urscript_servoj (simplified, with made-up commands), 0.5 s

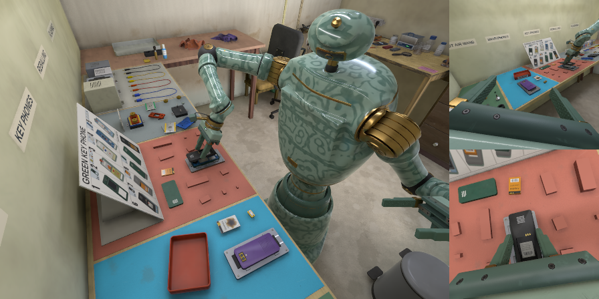R joints 113 46 -115 128 -147 84 68, 488 -186 55, 47 -1 -88, -3 -100 0, 48. L joints -31 10 88 136 -75 97 -105, 218 403 209, 86 -51 -7, -49 -77 -40, 110. Torso joints 264. Base. Camera 719 467 675, -35 -66 -66, -89 46 0
right: servoj([1.9784, 0.8085, -2.0105, 2.2423, -2.5584, 1.4613, 1.1876])
right: rq_move(145)
left: servoj([-0.5421, 0.1692, 1.5335, 2.3745, -1.3008, 1.6920, -1.8312])
left: rq_move(0)
set_torso([0.264])
set_base([0.000, 0.000, 0.0000])

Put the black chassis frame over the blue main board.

right: servoj([1.9486, 0.7867, -2.0210, 2.2675, -2.6093, 1.4736, 1.2334])
right: rq_move(152)
